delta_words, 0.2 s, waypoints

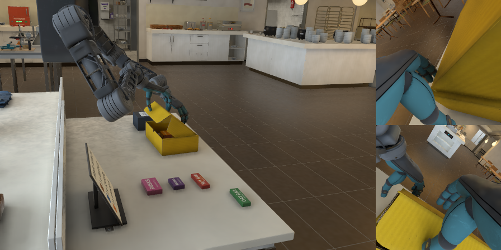R -121 453 1620, 19 98 7, 91 -20 37, 71, tips 15 3 125, 21 89 125, 4 89 125, -12 89 122. L -45 565 1746, 7 100 -5, -87 8 48, 80, tips 15 1 125, 21 -94 125, 4 -94 125, -13 -95 122. Base. Camera 636, 1 32 95, 100 -4 0

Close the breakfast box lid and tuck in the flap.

R right 2 down 21 tipaway 2 tipright 5 close 8t499504500i500495500m500495500r500495500 Lt500500500i500500500m500500500r500500500 B500500500
